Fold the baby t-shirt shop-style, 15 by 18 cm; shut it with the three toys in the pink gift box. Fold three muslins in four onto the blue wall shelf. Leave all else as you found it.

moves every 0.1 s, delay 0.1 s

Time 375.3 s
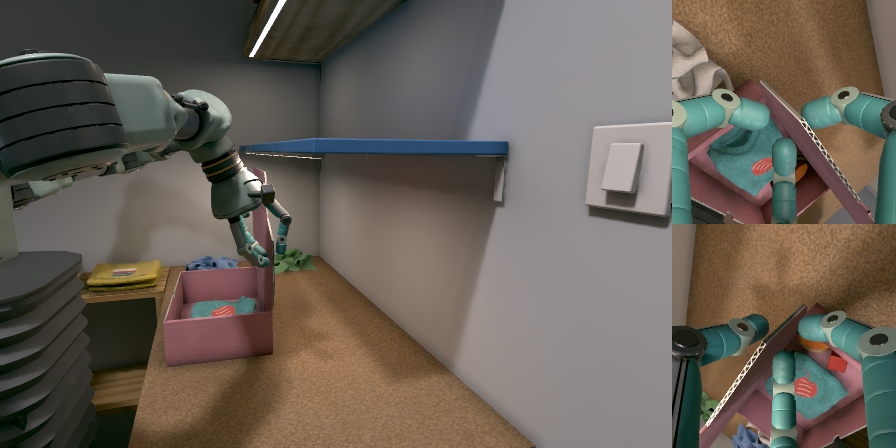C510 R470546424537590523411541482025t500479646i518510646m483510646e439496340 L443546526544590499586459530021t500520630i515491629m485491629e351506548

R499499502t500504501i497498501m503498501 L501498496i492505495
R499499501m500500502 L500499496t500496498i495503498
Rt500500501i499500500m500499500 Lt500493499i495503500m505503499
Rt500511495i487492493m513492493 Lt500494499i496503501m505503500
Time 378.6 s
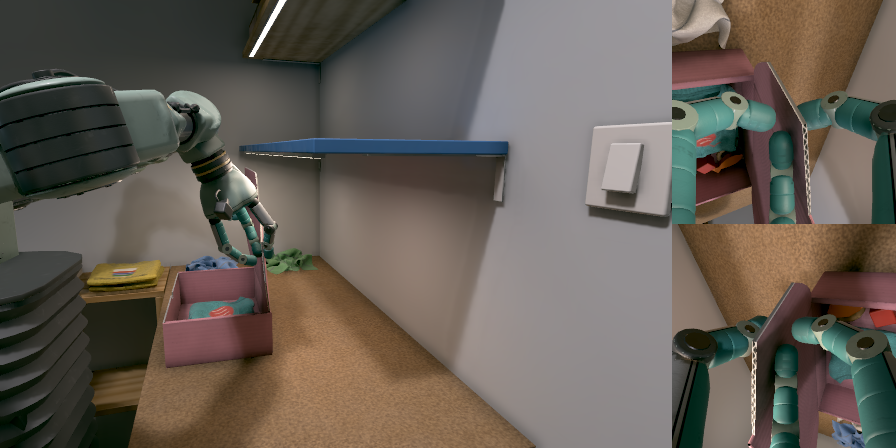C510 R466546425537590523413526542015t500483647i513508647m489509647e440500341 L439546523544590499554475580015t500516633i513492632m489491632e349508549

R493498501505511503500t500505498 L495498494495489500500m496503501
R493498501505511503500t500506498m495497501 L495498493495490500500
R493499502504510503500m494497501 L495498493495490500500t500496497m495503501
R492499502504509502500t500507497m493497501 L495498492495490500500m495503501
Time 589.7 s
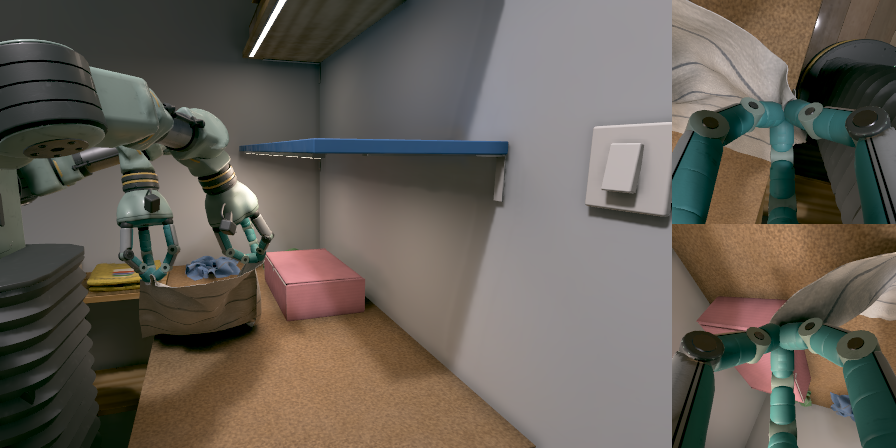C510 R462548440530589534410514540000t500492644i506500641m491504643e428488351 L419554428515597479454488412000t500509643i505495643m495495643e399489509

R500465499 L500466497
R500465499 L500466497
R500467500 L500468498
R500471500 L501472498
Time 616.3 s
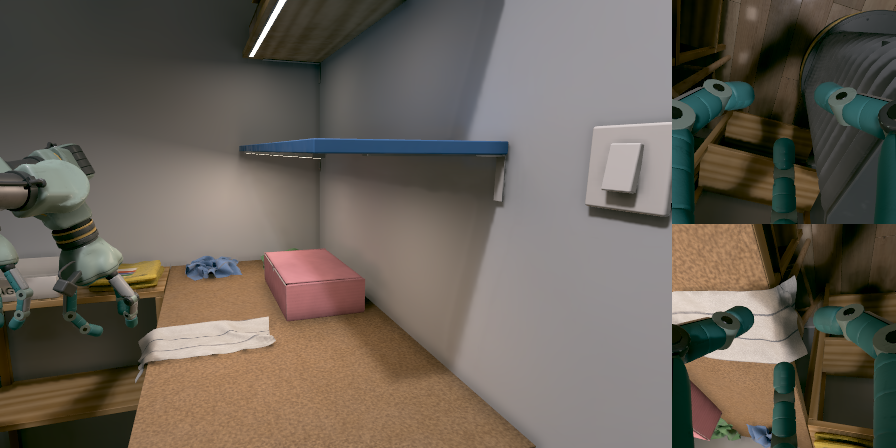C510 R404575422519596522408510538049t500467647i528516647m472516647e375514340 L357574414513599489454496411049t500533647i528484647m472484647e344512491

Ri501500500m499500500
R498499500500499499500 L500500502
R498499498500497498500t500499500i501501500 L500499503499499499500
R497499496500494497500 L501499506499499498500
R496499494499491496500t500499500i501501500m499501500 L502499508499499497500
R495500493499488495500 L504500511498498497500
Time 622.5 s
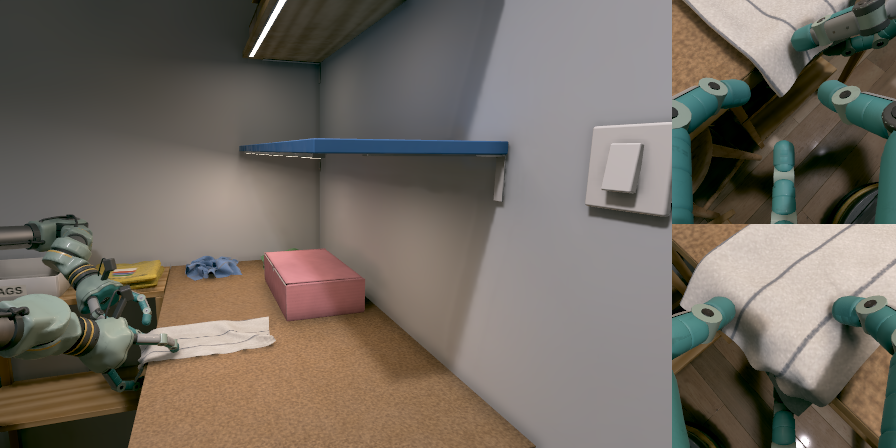C510 R411601439537557573564541435077t500453647i540523647m460523647e380543329 L390597459573557463486459410055t500536647i531482647m469482647e310561540

hold
hold
hold
R500499499
hold
hold
R499498499i500501500
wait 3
R499497499m501500500
R498495498t500504499i495497499m505497499 L500499499
R498494498t500503500i497498500m503498500
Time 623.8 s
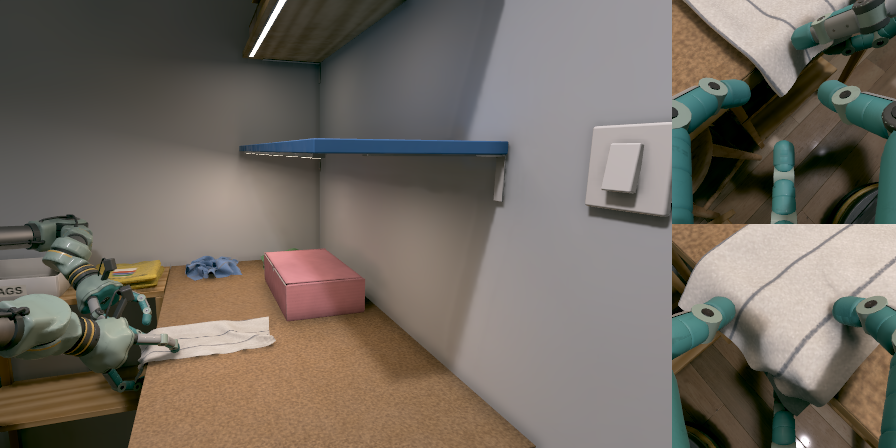C510 R411600438537557573564541435077t500453647i540523647m460523646e380543329 L390597459573557463486459410055t500536647i531482647m469482647e310561540

R498493498t500505499i494496499m506497499 L500499499
R497493498t500512498i486492497m514492497 L500499499
R497493497t500501500i498499500m502499500 L501499499
R497493497t500507500i492495499m508495499
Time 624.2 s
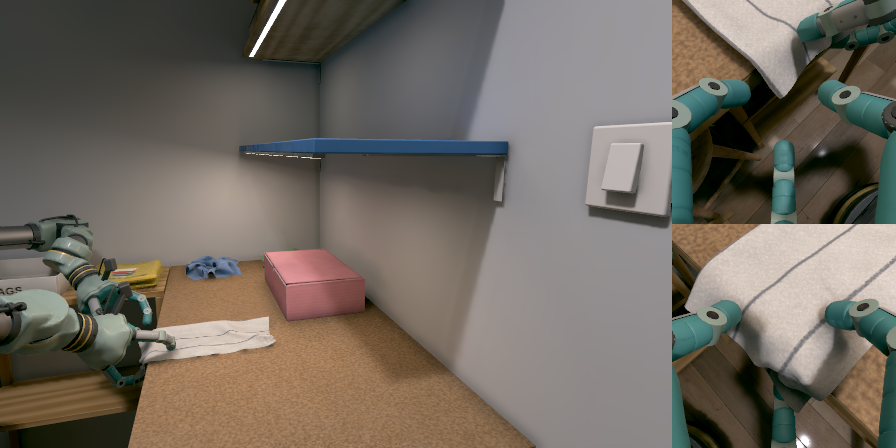C510 R411598438537557573564541435061t500460646i533519646m467519645e380541329 L390597459573557463486459410055t500536647i531482647m469482647e310561540

R497494498t500500501i503502502m497502502 L501498498
R496494498t500504500i495497500m505497500 L501498498
R496495498t500501501i501501501m499501501 L501498498
R497495497t500504500i494497499m505497499 L501499498
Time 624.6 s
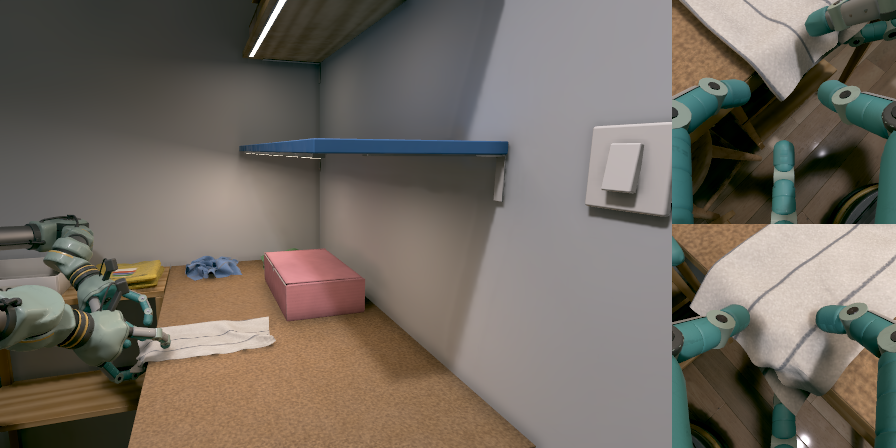C510 R410596437537557573564541435051t500465646i529516646m472516646e379540327 L391597458573557463486459410055t500536647i531482647m469482647e311561539

R497496497t500502501i500500501m500500501 L501499497
R497496497t500504499i494497499m505497499 L502499497
R497496497t500512496i486492495m514492495 L502499497
R497496497t500505500i497498500m503498500 L502498497
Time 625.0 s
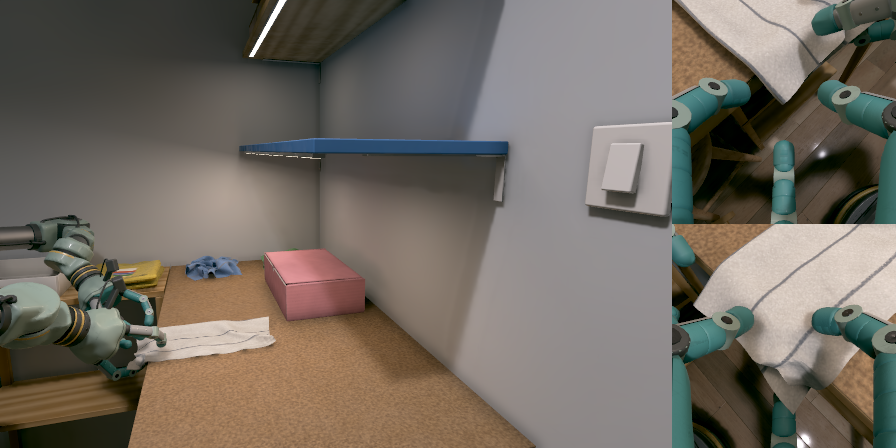C510 R409595436537557573564541435044t500469646i525515646m475515646e379539326 L392597457573557463486459410055t500536647i531482647m469482647e312561539

R497497498t500500501i502501501m498501501 L502498497
R498497498t500501501i498499501m501499501 L503498497
R498497498t500501501i500500502m500500502 L504499498
R498497498t500504499i496497499m504498499 L504499497
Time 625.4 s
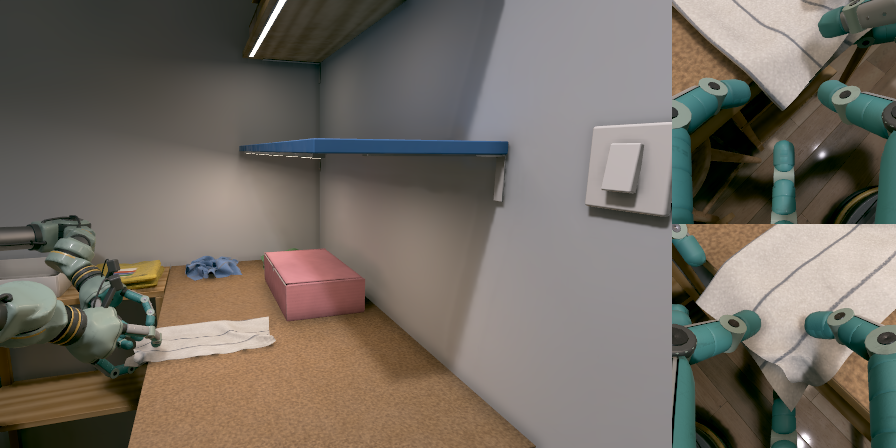C510 R408594435537557573564541435036t500473646i522513646m478513645e378538326 L393597457573557463486459410055t500536647i531482647m469482647e313561538

R498498498t500511496i487492494m513493494 L504499497
R498497498t500504501i497498501m503498501 L504499496
R498498498t500501502i500500502 L505499497
R498498498t500499503i502501504m498501504 L506499497
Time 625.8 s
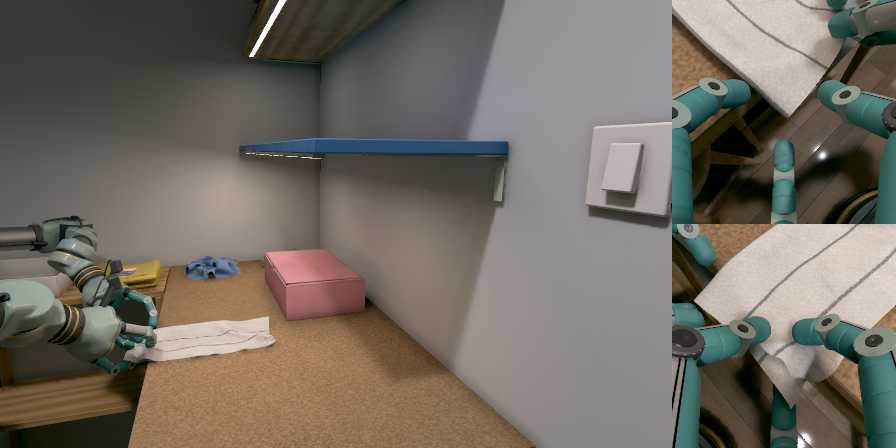C510 R408594435537557573564541435016t500482644i513507643m487508643e378538325 L395597456573557463486459410055t500536647i531482647m469482647e315562537

R498498498t500501500i499499500m501499500 L506499497
R498498498t500510496i488493494m512493494 L505499497
R498499498t500504500i497498500m503498500 L505499497
R499500497t500503501i498499501m502499501 L505499497
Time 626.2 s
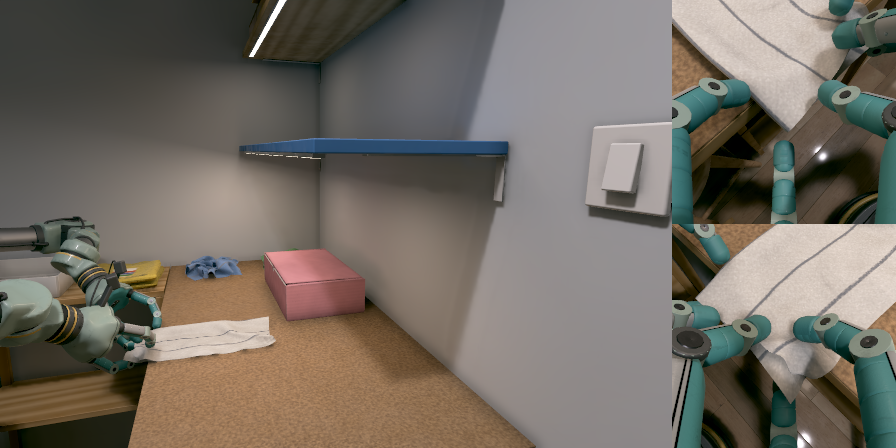C510 R408593434537557573564541435016t500482646i513507645m487507645e378538324 L398597455573557463486459410055t500536647i531482647m469482647e317562536

R499501497t500501502i501501503m500501503 L506499498
R499501497t500504500i498499501m503499501 L506498498
R498501498t500505500i496498500m504498500 L506498498
Rt500505500i496498500m505497500 L507498497
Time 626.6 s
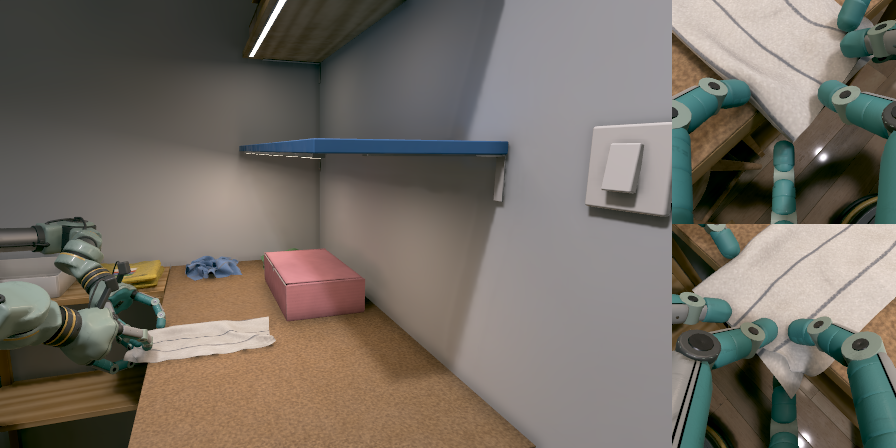C510 R407594433537557573564541435009t500487647i510506647m489506647e378538323 L400597454573558463486459410055t500536647i531482647m469482647e318562535

Rt500505500i496498500m504497500 L507499497
R499499499t500505500i495497500m505497500 L507498498
Rt500506500i494497500m506496499 L506498499
Rt500507499i493497499m504498498 L504498499
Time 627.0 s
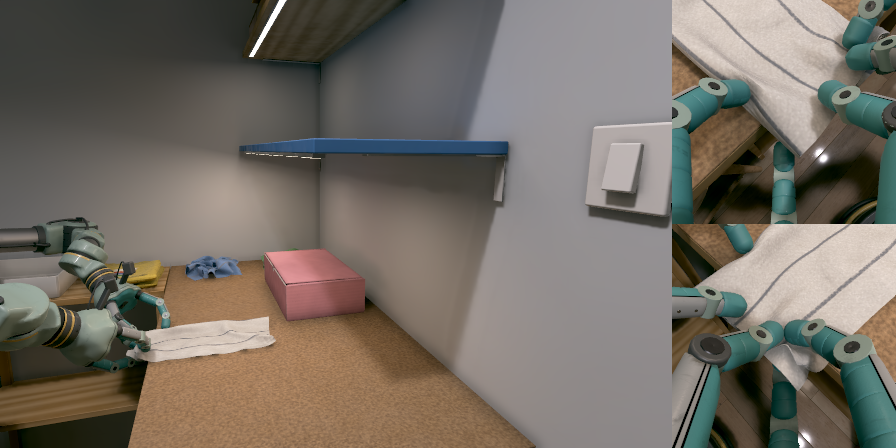C510 R407594433537557573564541435002t500491647i508504648m491505648e377539323 L403597453573557463486459410055t500536647i531482647m469482647e320562533

Ri492496498m503498498
Rt500513493i484491490m518490490
Rt500520487i474486480m529483480
Rt500526481i467482470m536479470
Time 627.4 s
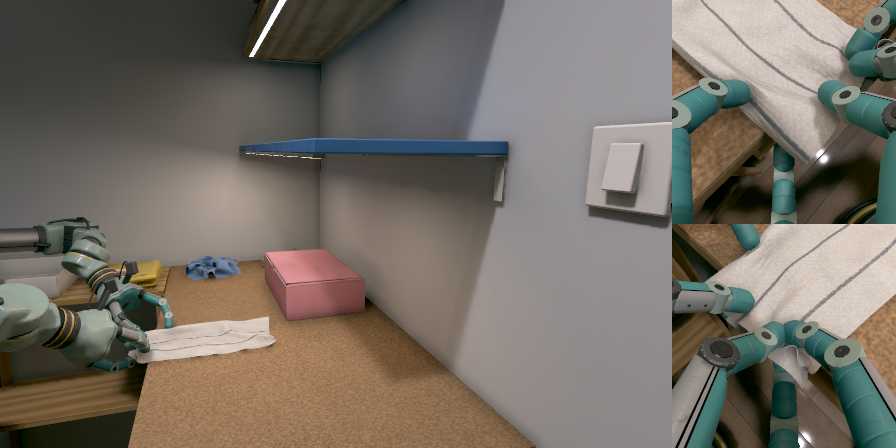C510 R407594433537557573564541435000t500494648i506503649m490506649e377539323 L404597453573557463486459410055t500536647i531482647m469482647e321562533

Rt500527482
Ri468482471
Rt500526482m535480471
hold
L499498499
L500498498t500498500i498501500m502501500
L500498496t500496499i494503498m505503499
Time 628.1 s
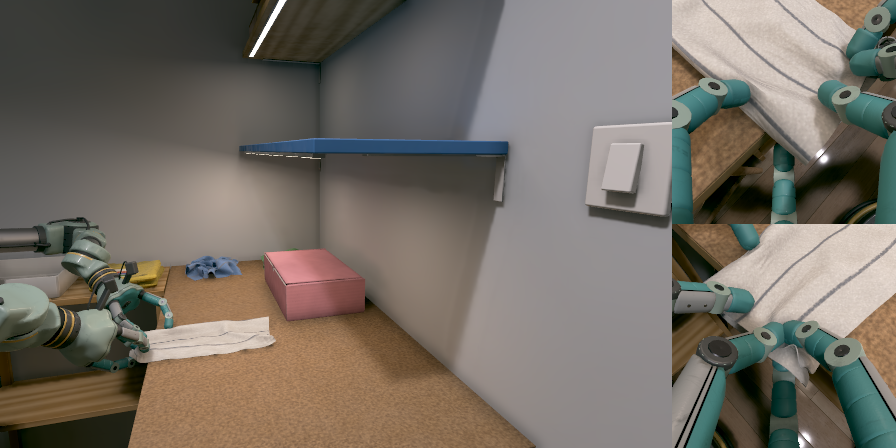C510 R407594433537557573564541435000t500494648i506502649m491505649e377539323 L404597453573557463486459410055t500536647i531482647m469482647e321562533

L500498495t500491498i488507496m511506497
L499498495t500484495i480512492m519511492
L499497496t500482494i479512491m521512491
L499497497t500504502i505497503m496498503
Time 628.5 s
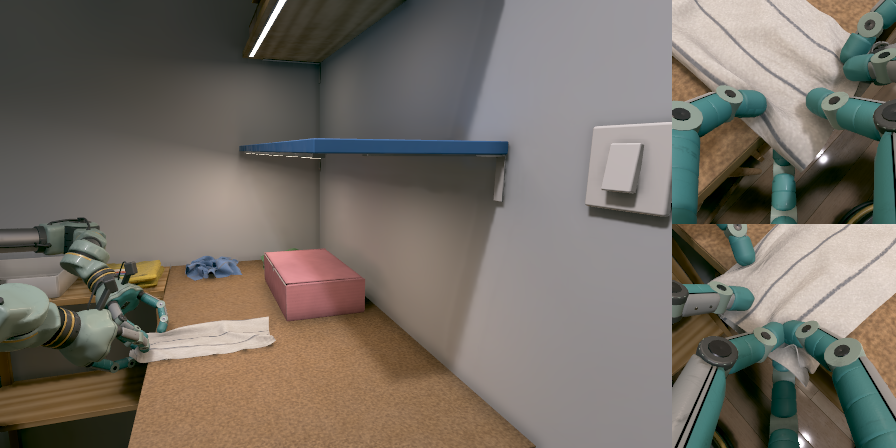C510 R407594433537557573564541435000t500494648i506502649m491505649e377539323 L404597451573557463486459410025t500523643i516491642m483490642e322562532

L498497497t500502502i503498503m498499503
L497497498t500507504i511494506m489494506
L497497498i503498503m497498503
L498497499i502499501m499499501
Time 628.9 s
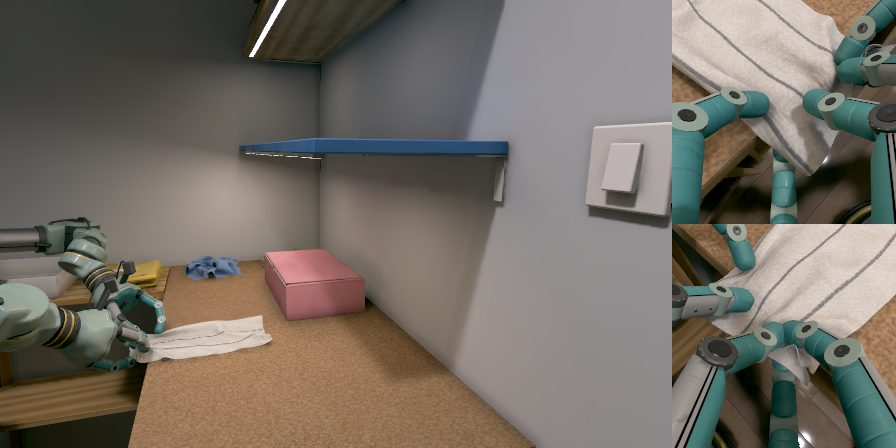C510 R407594433537557573564541435000t500494648i506502649m491505649e377539323 L404596451573557463486459410030t500524645i519489645m481489645e323562531

L498497499t500495498i492504497m508505497
L498496499t500496500i497502500m503502500
L497496499t500497501m502501501
L497497499t500499502i500500502m500500502
